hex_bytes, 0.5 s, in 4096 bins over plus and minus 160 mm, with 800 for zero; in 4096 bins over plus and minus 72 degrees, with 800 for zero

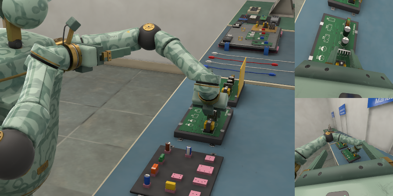R -95 323 1079, 69 6 72, 72 -10 -68, 110. L 234 618 1303, 22 77 60, 94 0 -35, 35. Base. Camera 1541, 0 40 92, 100 -1 0

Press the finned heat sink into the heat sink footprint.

8008008008008008000007D77FD8238078037FCFFF800800800
